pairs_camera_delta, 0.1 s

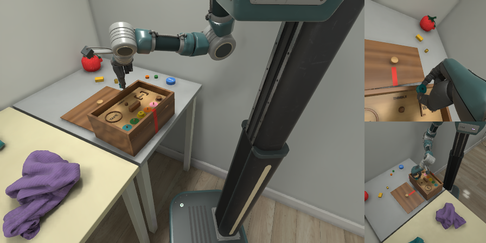R -232 -147 739, -2 74 67, -45 -61 65, 7, tips 15 31 124, 15 61 125, 7 45 63, -10 43 56, -22 41 51. Base. Camera 550, 3 -74 -67

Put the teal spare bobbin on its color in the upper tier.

position x=+14 y=+32 z=-41 rotation rx=-0.2 ry=+0.1 rz=-0.2 grip=-7 thumb thumb_x=+1 thumb_y=+10 thumb_z=-2 index index_x=+2 index_y=-11 index_z=-3 middle middle_x=+0 middle_y=+0 middle_z=+0 ring ring_x=+0 ring_y=+0 ring_z=+0 little little_x=+1 little_y=-1 little_z=+0
